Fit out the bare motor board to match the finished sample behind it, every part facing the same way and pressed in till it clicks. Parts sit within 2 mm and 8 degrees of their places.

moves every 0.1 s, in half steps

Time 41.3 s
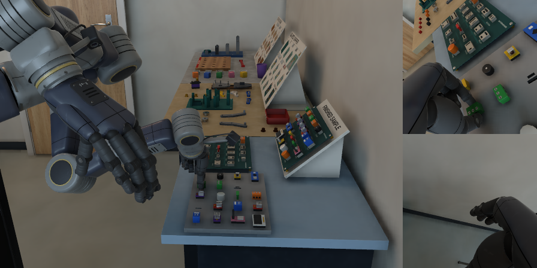C522 R470563372500600500590500456096t515488623i521606624m504606625r487607622l472604602e455537451 L497631489500600504491504400003t515467625i516441626m506456575r490460566l479461559e421608462

Lt500493497i501507497m500500499r500500499
Lt501488496i502511496m500500497r500500497l500500498
L499494502t501486495i502513495l501500497
L499486502m500500497r500500497e501488483
L497476500m500500497r500500497l501499497e502478470
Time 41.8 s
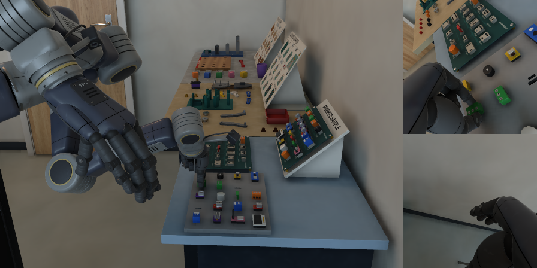C522 R470563372500600500590500456096t515488623i521606624m504606625r487607622l472604602e455537451 L497629490500600504492504400002t515466624i516442625m506456572r490460563l479461557e421607461

L499470504500502500500m500500497r500500497e504476470
L508468522500514500500m500500497r500500497l500500498e509488486
L518470547500526500500m500500497r500500497l500500498e513502506
L527476570501538498500e519512521
L535482586501546498500m500500497r500499497l500499498
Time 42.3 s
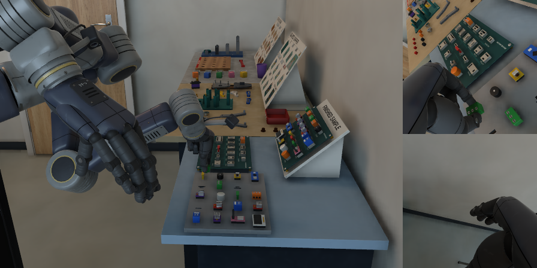C522 R470563372500600500590500456096t515488623i521606624m504606625r487607622l472604602e455537451 L501622499500600503473503404002t515466624i516442625m506456567r491460559l479461553e424606459

L539486593501552498500e533522541
L541490594500554500500t502487497m500500497e541518545
L538494595498554499500m500500497r499499499l500499499e549510541
L538496595500552497500
L540498596500552497500
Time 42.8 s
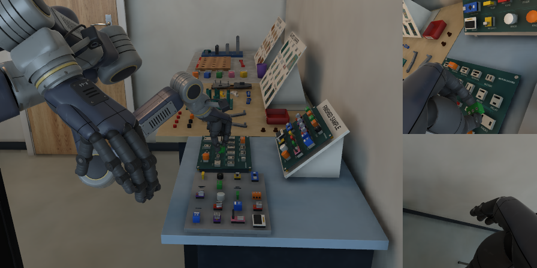C522 R470563372500600500590500456096t515488623i521606624m504606625r487607622l472604602e455537451 L513620525501600502430503429002t515466625i516442625m506456563r490459557l479459551e437609470

L541500594500554497500t502487496m500499500r500498499l500499499
L541502594500554497500
L539502593500554497500
L539504593500554497500e582466582
L539508593500552497500e575460591
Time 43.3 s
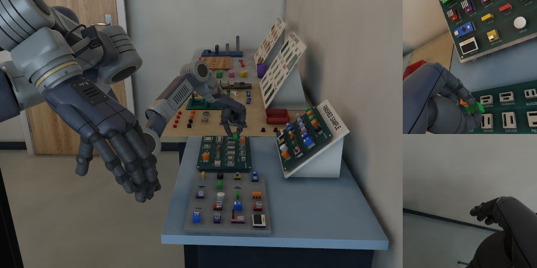C522 R470563372500600500590500456096t515488623i521606624m504606625r487607622l472604602e455537451 L524620551502600501404502473003t515466625i516442625m506455563r490457556l478458550e460602489

L537510583500546497500e559460594
L530512570500540497500
L522514552500532497500
L513516534500522497500
L506510515
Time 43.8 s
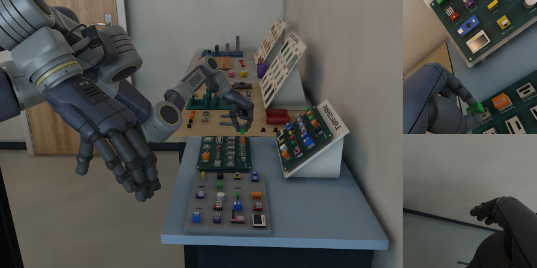C522 R470563373500600500590500456096t515488623i521606624m504606625r487607622l472604602e455537451 L532625569504600499400504507003t515466625i516442625m506455563r490457556l478458550e470594510

hold
hold
hold
hold
hold
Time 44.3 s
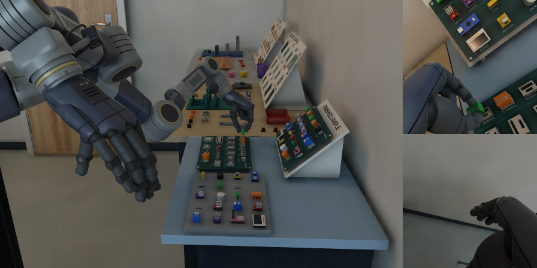C522 R470563373500600500590500456096t515488623i521606624m504606625r487607622l472604602e455537451 L532625570504600499400504507003t515466625i516442625m506455563r490457556l478458550e470594511

L497502495503498497500
L495506493505498497500
L497508495504498498500
L498508496
L498508499
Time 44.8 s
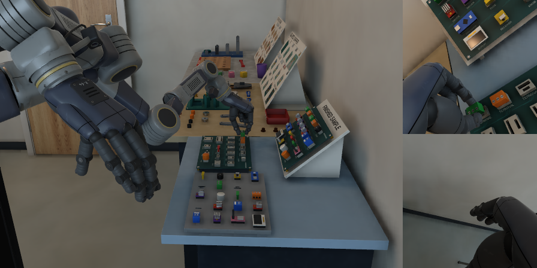C522 R470563373500600500590500456096t515488623i521606624m504606625r487607622l472604602e455537451 L532627569506600502400506506002t515466625i516442625m506455563r490457556l478458550e469596508

L498506499
hold
L498502499
hold
Li501511496
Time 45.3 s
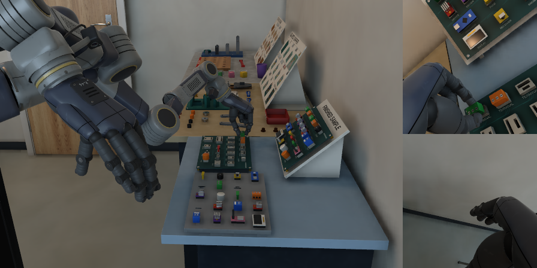C522 R470563373500600500590500456096t515488623i521606624m504606625r487607622l472604602e455537451 L532628569506600502400506506003t515466625i516442625m506455563r490457556l478458550e468596508

L498502499t503484494i502513495
L498508499t503480492i503517493
L497512497t503480492i503518493
L497510497
hold
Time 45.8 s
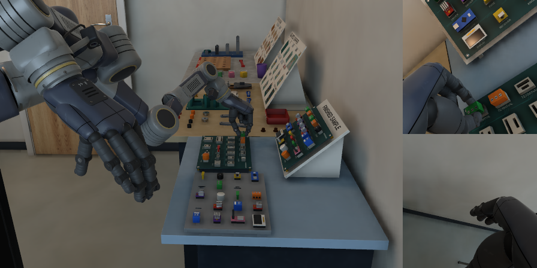C522 R470563372500600500590500456096t515488623i521606624m504606625r487607622l472604602e455537451 L532628569506600502400506506002t516465624i516442625m506455563r490457556l478458550e468597508

hold
L498510499t503472488i505527487l500500501
L498514499t504468485i506531484
L498520499i507532483
L497524497t505468484
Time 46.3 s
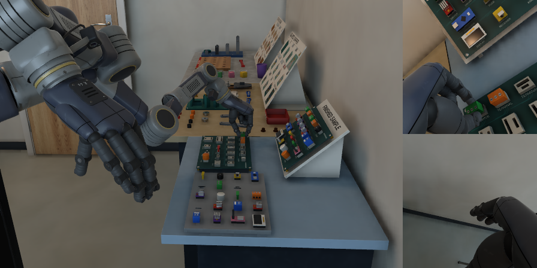C522 R470563372500600500590500456096t515488623i521606624m504606625r487607622l472604602e455537451 L532629569506600502400506506001t516464624i516442625m506455563r490457556l478458551e468597508

L497524497
hold
hold
L498508499t502483494i503517493
L498498499t500500501i500501500
L498498499t500502500i500499500
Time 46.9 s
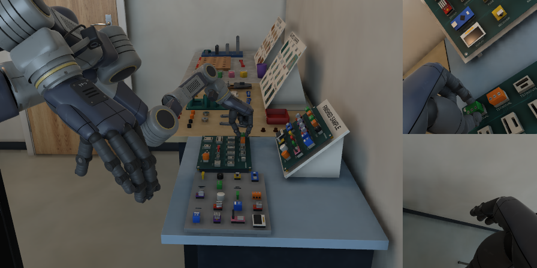C522 R470563372500600500590500456096t515488623i521606624m504606625r487607622l472604602e455537451 L532629569506600502400506506002t515466624i516442625m506455563r490457556l478458551e468597508

L498498499t500502500i500497500
Lt500502499i499496500
Lt500502499
L498494499
L498488499t500501500i500498500m500501503r500502502l500501502
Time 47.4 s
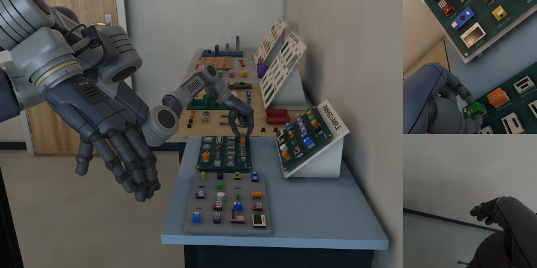C522 R470563373500600500590500456096t515488623i521606624m504606625r487607622l472604602e455537451 L532629569506600502400506506008t515469623i515438626m506455563r490457556l478458551e468597508

L498478499t500501501r500503504l500501503
L497470495t500505501i500495500m500501507r500502507l501502505
L496468473t500505501i500495500m500500505l501501503e508492481
L498470449m500500504r500500504l500500503
L499476423t500502500m500500502r500500502l500500502
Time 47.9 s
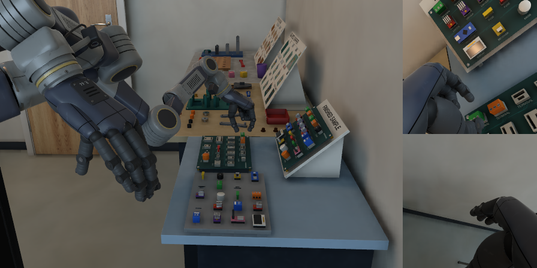C522 R470563373500600500590500456096t515488623i521606624m504606625r487607622l472604602e455537451 L532622564506600502400506506016t515474624i515432626m506456570r490459563l478460556e469596504

L497482407499502502500m500500502r500500502
L497488401m500500502r500500502l500500501
L497492401m500500502l501500501
L497494401m500500502e466516440
L498494399e467512443
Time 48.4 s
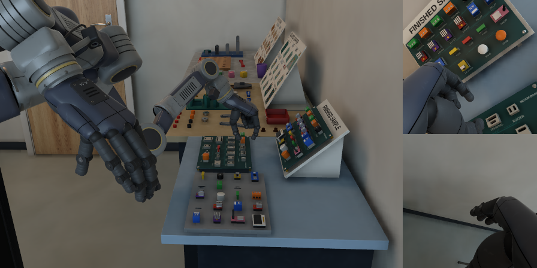C522 R470563373500600500590500456096t515488623i521606624m504606625r487607622l472604602e455537451 L532619537505600502400505507016t515475624i515431626m506456573r490460566l479460558e460602488

L498496399m500500501l500501501e462512452
L497498401499502502500e459512458
L497500401e461512462
L498500399e461510465
L498502399497500500500e462508468
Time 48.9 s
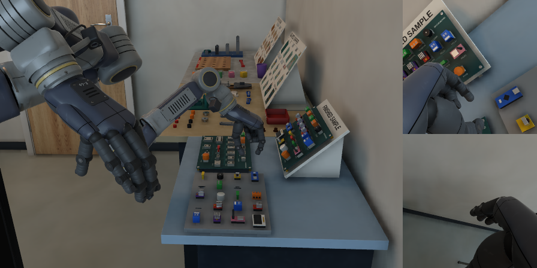C522 R470563372500600500590500456096t515488623i521606624m504606625r487607622l472604602e455537451 L532619509505600501400505507016t515475624i515431626m506456574r490460566l479461559e448606476

L498502399e463506472
L499504402499502502500e467504475
L497508404e468502476
L497510414
L498512425
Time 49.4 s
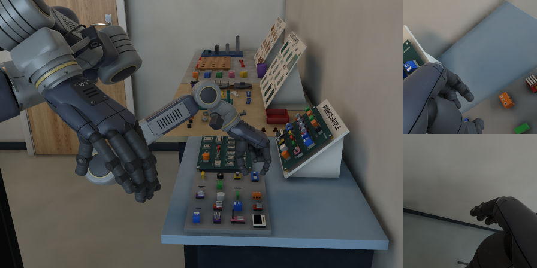C522 R470563372500600500590500456096t515488623i521606624m504606625r487607622l472604602e455537451 L531621482504600500400504508016t515475624i515431626m506456574r490460566l479461559e439607469

L499514445
L498516462
L498510480
hold
hold
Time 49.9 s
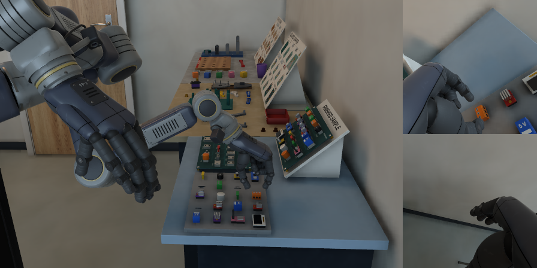C522 R470563372500600500590500456096t515488623i521606624m504606625r487607622l472604602e455537451 L532624473504600500400504508016t515475624i515431626m506456574r490460566l479461559e435608468

L499516504
L500530506
L502528504
L502518501498498499500t500496500i500505500
L497510500
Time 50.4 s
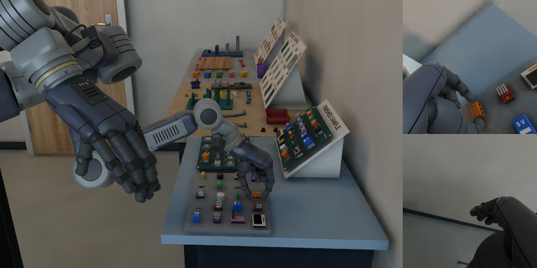C522 R470563372500600500590500456096t515488623i521606624m504606625r487607622l472604602e455537451 L532630474504600499400504507015t515474624i515432626m506456574r490460566l479461559e434610470

L497504500t500496500i500506500
Lt500496500i500506500
Lt500499500i500506500
Lt500497499i500504498
Lt500492498i501508497m500500498r500500498l500500498
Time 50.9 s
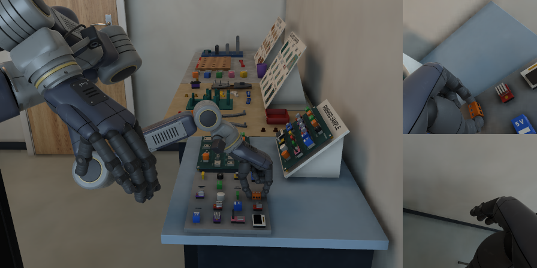C522 R470563372500600500590500456096t515488623i521606624m504606625r487607622l472604602e455537451 L532631474504600499400504507010t515472624i515438626m506456574r490460566l479461559e433610470

L497494500t501487496i502512495m500500497r500500497l501500497
L497486500m500500497
L498476499t501487496i502512496m500500497r500500497l501499497
L499470504500498500500m500500497r500500497
L498466522500486500500t501487497m500500497l500499498e514484483
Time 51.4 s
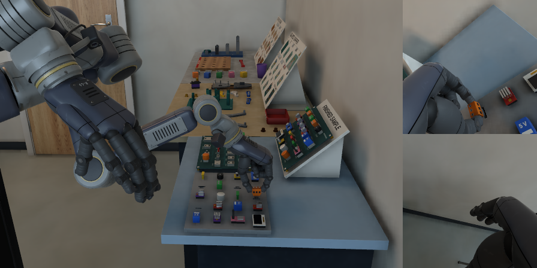C522 R470563372500600500590500456096t515488623i521606624m504606625r487607622l472604602e455537451 L532626474504600499400504506008t515470624i515439625m507456570r490460562l479460555e435609469

L498466543500472500500m500500497r500500497l500500498
L496472564500456500500
L494480581500444500500m500500497r500499497l500499498
L495486587500440500500
L495492587502440501500m500500497l500499498
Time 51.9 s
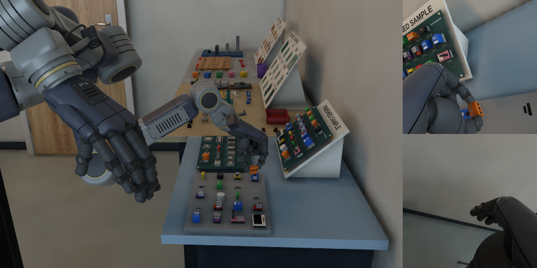C522 R470563372500600500590500456096t515488623i521606624m504606625r487607622l472604602e455537451 L531620492504600501407504464008t515470624i515439625m507456565r490459558l479459552e438606466

L495494587502440501500r499499498l500499499
L496496588500440500500e534478494
L495500587500440500500m500499499r500499499
L496502586502442501500
L495504587502442501500
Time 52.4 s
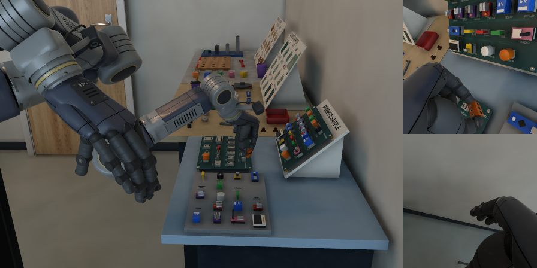C522 R470563372500600500590500456096t515488623i521606624m504606625r487607622l472604602e455537451 L531619517502600503442503418009t515470624i515439625m507455563r490458556l478458551e448600466

L496506586500440500500
L496510580501444498500
L496514570503452500500
L496516551502464501500
L496518533500476500500
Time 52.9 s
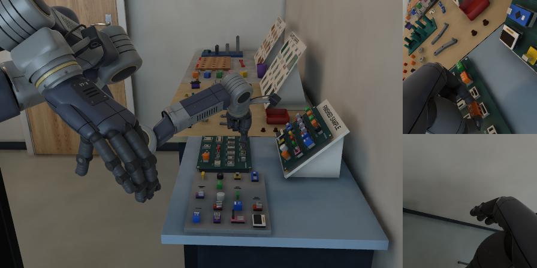C522 R470563372500600500590500456096t515488623i521606624m504606625r487607622l472604602e455537451 L530623537500600504487504401009t515470624i515439625m507455563r490458556l478458551e460595473

L497512516
hold
hold
L496504499499500502500
L496510499
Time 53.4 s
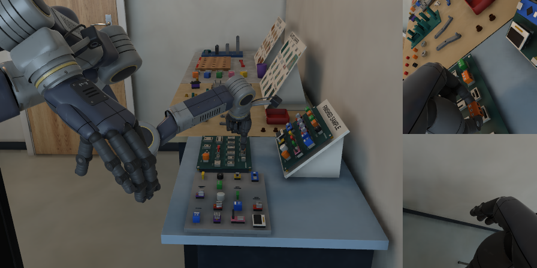C522 R470563372500600500590500456096t515488623i521606624m504606625r487607622l472604602e455537451 L530626539499600503492503400009t515470624i515439625m507455563r490458556l478458551e460595474

L496512499499498502500
L498510499
L498506499
L497506500
hold
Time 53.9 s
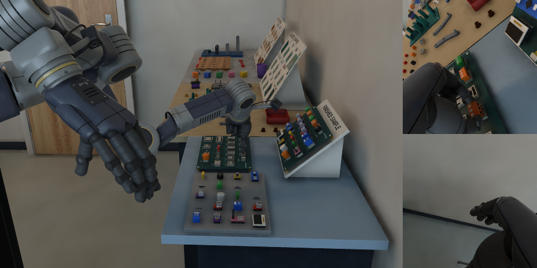C522 R470563372500600500590500456096t515488623i521606624m504606625r487607622l472604602e455537451 L529628539499600503493503400009t515470624i515439625m507455563r490458556l478458551e460596474

hold
L498502499
hold
L498504499t501484495i502514496r499499500
L498508499t502481493i503517494
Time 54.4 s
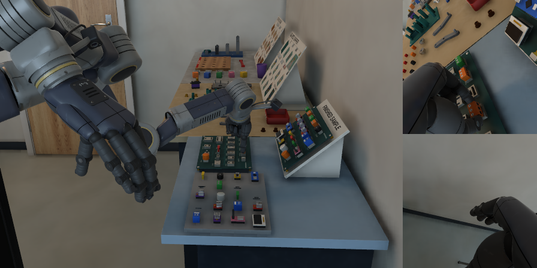C522 R470563372500600500590500456096t515488623i521606624m504606625r487607622l472604602e455537451 L530628539499600503493503400008t515470624i515438625m507455563r490457556l478458551e460596474

L496512499t502480494i503518494e498500496
L496512499t502481494i503519493
hold
hold
L497510500t503473489i505528488
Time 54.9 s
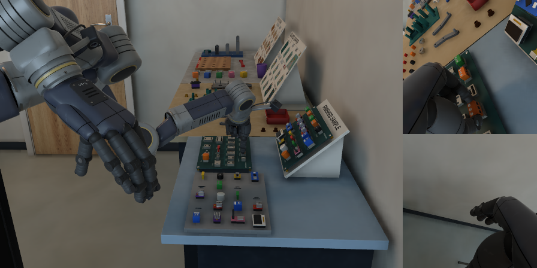C522 R470563372500600500590500456096t515488623i521606624m504606625r487607622l472604602e455537451 L529628539499600503493503400008t515469624i515438625m507455563r490457556l478458551e460596474

L497514500t504468486i506532485
L497520500i506533484
L497526500t504468486
hold
L497520500
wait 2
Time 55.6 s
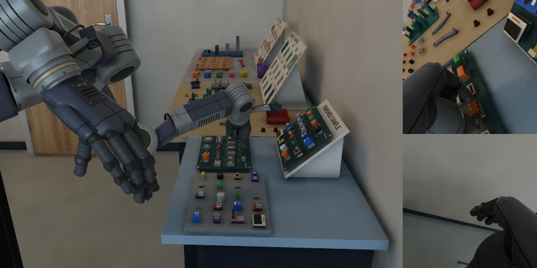C522 R470563372500600500590500456096t515488623i521606624m504606625r487607622l472604602e455537451 L529630539500600504493504400007t515468623i516438625m507455563r490457556l478458551e460596474

L497508500t502483495i503518494
L497498500t501500500i500501500
L499498502t500502500i500499500
Lt499502500i499498500
Lt500502500i500496500
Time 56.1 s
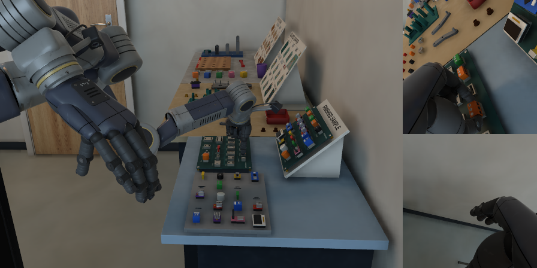C522 R470563372500600500590500456096t515488623i521606624m504606625r487607622l472604602e455537451 L529629539499600503493503400011t515471624i517436626m507455563r490457556l478458551e460596474

Lt500503500
L497494500
L498488499i499499500m500501503r500501502l500501501
L498478499m500501507r500502504l500500503
L498470496500504500500t500497501i499504500m499501511r500502509l501503508
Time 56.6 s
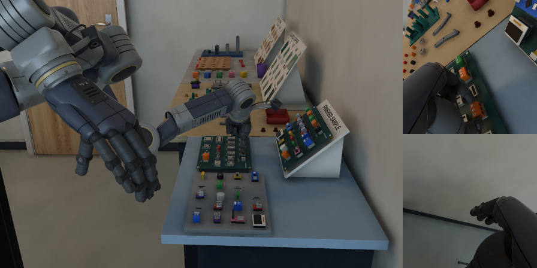C522 R470563372500600500590500456096t515488623i521606624m504606625r487607622l472604602e455537451 L529627539499600503493503400015t515474624i516433626m507456566r490458558l478459552e460595474

L495468478500516500500t500496501
L492470454500530500500t500496500
L488476433500544500500t500496499i500505499m500500501l500500501
L486482420498556499500t500499500i500501500e443524468
L483490415498560499500e439526473
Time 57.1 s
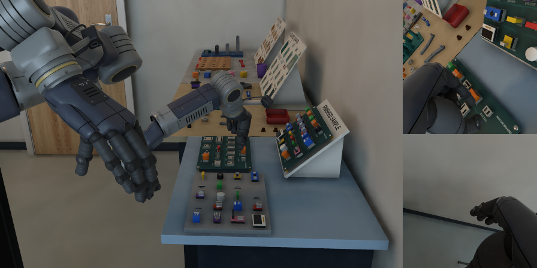C522 R470563372500600500590500456096t515488623i521606624m504606625r487607622l472604602e455537451 L527620525500600502460502408006t515469624i516439625m506456574r490460566l478461559e451599467

L485494415500560500500e442528482
L485496415500558500500e447526492
L485498415498558499500e449524499
L485500415498560499500
L487502416500560500500
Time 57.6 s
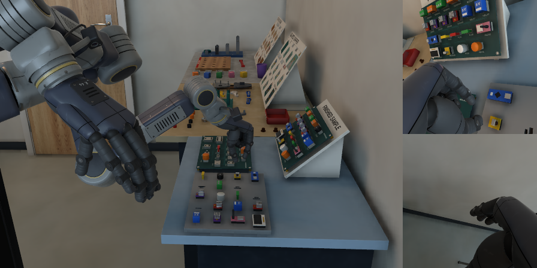C522 R470563372500600500590500456096t515488623i521606624m504606625r487607622l472604602e455537451 L524619501502600502416503445008t515470625i516438626m506456574r490460566l478461559e436607466

L487504416500560500500
L487506416498558499500
L487510422498554499500
L487514432498548499500
L490518450500536500500e485508508
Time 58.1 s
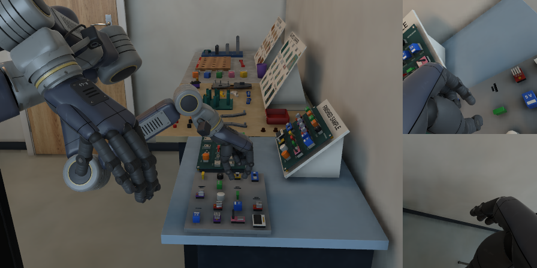C522 R470563372500600500590500456096t515488623i521606624m504606625r487607622l472604602e455537451 L521622479504600501400504496008t515470625i516438626m506456574r490460566l478461559e427612470

L493520468500522500500e489506504
L496512483498510499500
hold
hold
L499500502499500502500
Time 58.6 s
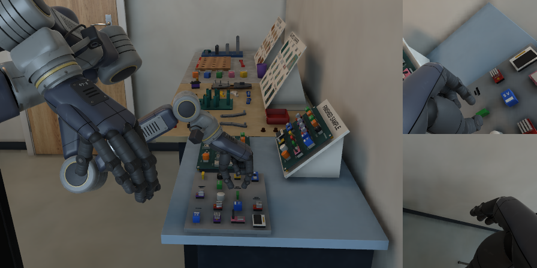C522 R470563372500600500590500456096t515488623i521606624m504606625r487607622l472604602e455537451 L520625474504600500400504507008t515470625i516438626m506456574r490460566l478461559e426613471

hold
L500500500500500500500
hold
L499514502
L499526502
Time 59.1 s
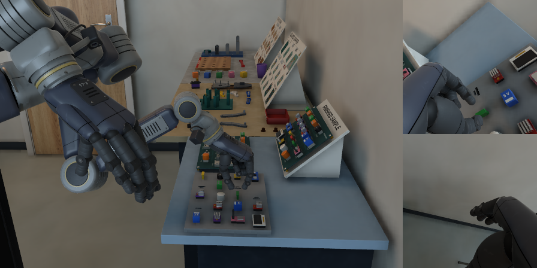C522 R470563372500600500590500456096t515488623i521606624m504606625r487607622l472604602e455537451 L520626474504600500400504507008t515470625i516438626m506456574r490460566l478461559e425613471

L497526500
L498518499t500495500i500505500
L498510499t500494500i500506500
L497504500t500494500i501507500
L497502500501502498500t500494500i501507500
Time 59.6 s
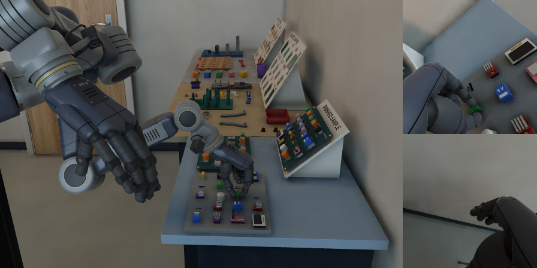C522 R470563372500600500590500456096t515488623i521606624m504606625r487607622l472604602e455537451 L520631474504600500400504507000t515464625i516443626m506456574r490460566l478461559e423615474

Lt500495500i501506500
L499498502500500500500t500498499
Lt500495498i501507498
L500494500t501490496i502511496m500500497r500500497l501499498
L498486499t501487495i502513495
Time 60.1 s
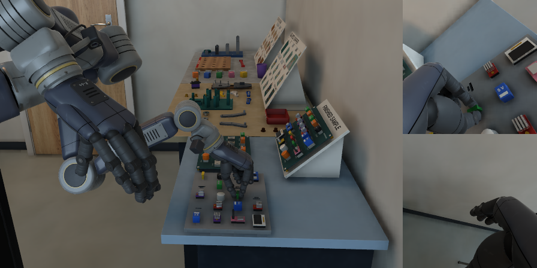C522 R470563372500600500590500456096t515488623i521606624m504606625r487607622l472604602e455537451 L520631474504600500400504507000t515463625i517447626m506456573r490459565l479461559e424615474

L497476500m500500497r500500497l501499497
L497470503m500500497r500500497
L493466520i502511496m500500497l500500498
L491466545t502489497m500500497r500500497l500500498
L486472569
